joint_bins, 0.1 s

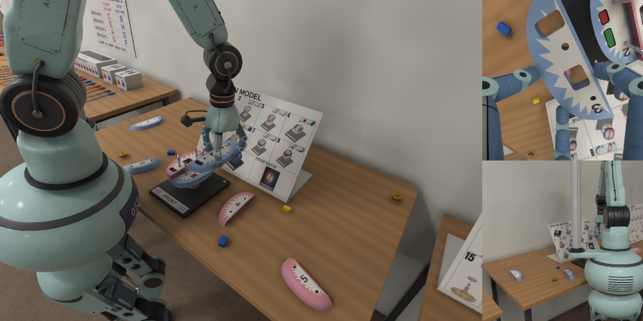R joints -8 12 133 -2 30 -63, 337 48 192, 0 0 -100, 30 96 0, 64, tips 0 -37 146, 39 23 147, -33 19 146. Torso joints 311. Base. Camera 286 -543 598, 14 80 -58, 99 -14 4

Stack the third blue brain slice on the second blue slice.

128 128 128 128 128 128 88 128 128 128 128 128 128 128 128 128 128 118 138 128
